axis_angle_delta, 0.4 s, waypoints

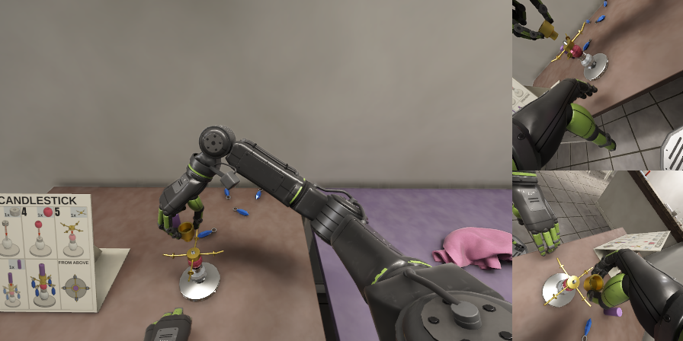R 505 -147 185, 1 0 -100, 12 99 0, 27, tips 15 25 124, 24 67 125, 6 67 125, -10 42 56, -22 42 51. L 328 -42 52, 5 7 -100, -88 48 -1, 96, tips 15 12 123, 21 -106 124, 4 -106 125, -13 -107 122, -28 -104 102. Base. Camera 96 -53 623, 66 -48 -58, -59 -81 0

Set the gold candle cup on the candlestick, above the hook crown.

right position: -2.8 0.3 -0.6; gripper: 1.3; thumb: 0.1 2.1 -0.6; index: -0.2 -1.1 -0.3; middle: 0.0 -1.2 -0.4; ring: -0.1 -0.1 0.1; little: 0.0 0.0 0.0
left position: 0.0 0.0 0.0
base: 0.0 0.0 0.0
